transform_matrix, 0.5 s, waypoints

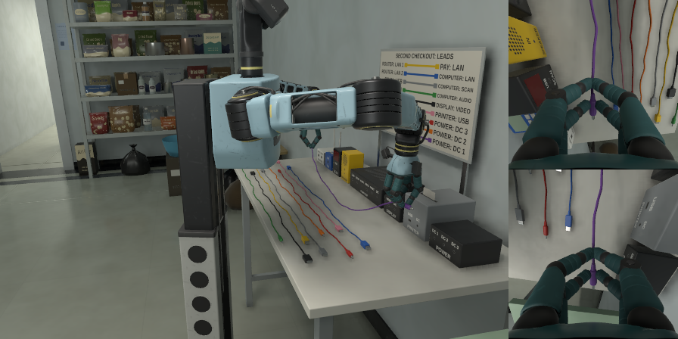R 459 -51 154, -3 4 -100, 88 47 0, 0, tips 19 -4 130, 19 5 131, -19 11 130, -19 -10 130. L 229 630 152, 0 -5 -100, -99 -13 0, 0, tips 19 3 131, 19 -6 132, -19 -11 131, -19 10 131. Base. Camera 188 -1110 560, -12 95 -29, 99 11 -3
right matrix: -0.469 0.883 -0.026 0.459 0.882 0.470 0.039 -0.051 0.046 -0.005 -0.999 0.154; gripper: 0.000; thumb: 0.019 -0.004 0.130; index: 0.019 0.005 0.131; middle: -0.019 0.011 0.130; ring: -0.019 -0.010 0.130
left matrix: 0.132 -0.991 0.004 0.229 -0.990 -0.132 -0.048 0.630 0.048 0.002 -0.999 0.152; gripper: 0.000; thumb: 0.019 0.003 0.131; index: 0.019 -0.006 0.132; middle: -0.019 -0.011 0.131; ring: -0.019 0.010 0.131
base: 0.000 0.000 0.000

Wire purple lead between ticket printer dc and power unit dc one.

right matrix: -0.809 0.586 -0.039 0.461 0.586 0.810 0.024 -0.054 0.045 -0.003 -0.999 0.122; thumb: 0.019 0.026 0.108; index: 0.019 -0.038 0.092; middle: -0.019 -0.031 0.097; ring: -0.019 0.030 0.097
left matrix: -0.112 -0.994 -0.001 0.308 -0.992 0.112 -0.050 0.454 0.049 -0.005 -0.999 0.106; thumb: 0.019 -0.029 0.106; index: 0.019 0.038 0.090; middle: -0.019 0.031 0.095; ring: -0.019 -0.032 0.095
